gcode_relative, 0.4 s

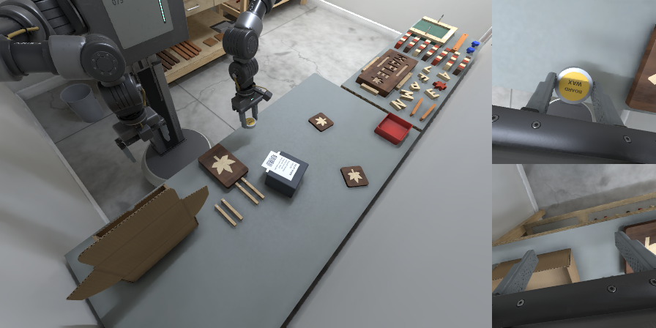R 487 -259 1030, 0 0 -100, 0 100 0, 110. L 574 100 954, 20 0 -98, 0 -100 0, 50. Base. Camera 973 -359 1594, -35 41 -84, 71 70 4

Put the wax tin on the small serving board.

T2 G91 G1 X-2.1 Y-98.2 Z-0.4 A0.0 B0.0 C0.0 S39.9
